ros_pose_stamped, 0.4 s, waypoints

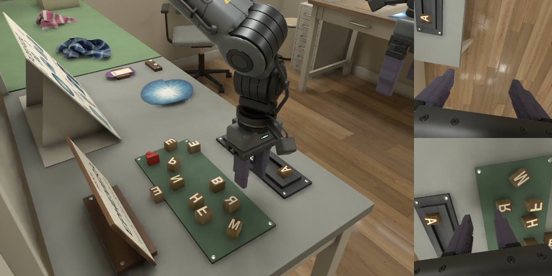R 387 -344 874, 0 0 -100, 4 -100 0, 37. L 462 -38 1025, 0 0 -100, 0 100 0, 94. Camera 738 -671 1305, -68 44 -58, 55 84 0
right_pose: {position: {x: 0.3874, y: -0.3435, z: 0.8741}, orientation: {x: 1.000, y: 0.021, z: 0.000, w: 0.001}}
right_gripper: {position: 0.0367}
left_pose: {position: {x: 0.4617, y: -0.0377, z: 1.0254}, orientation: {x: 0.000, y: 1.000, z: 0.000, w: 0.000}}
left_gripper: {position: 0.0940}

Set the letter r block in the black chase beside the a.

right_pose: {position: {x: 0.3923, y: -0.3872, z: 0.8603}, orientation: {x: 1.000, y: 0.029, z: -0.001, w: 0.001}}
left_pose: {position: {x: 0.4618, y: -0.0374, z: 1.0255}, orientation: {x: 0.000, y: 1.000, z: 0.000, w: 0.000}}
